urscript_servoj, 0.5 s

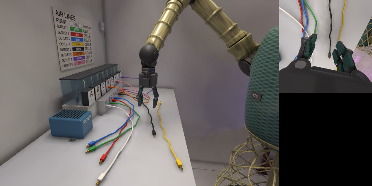R joints 141 18 30 116 -48 -46 -21, 650 -96 111, 0 -1 -100, -96 28 0, 60. Torso joints 528. Base. Camera 689 629 379, 0 -96 -29, -100 0 1
servoj([2.4538, 0.3142, 0.5323, 2.0194, -0.8434, -0.7973, -0.3602])
rq_move(118)
set_torso([0.528])
set_base([0.000, 0.000, 0.0000])

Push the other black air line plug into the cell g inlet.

servoj([2.3797, 0.2093, 0.6418, 2.0271, -0.9012, -0.7526, -0.4239])
set_base([0.000, 0.000, 0.0003])
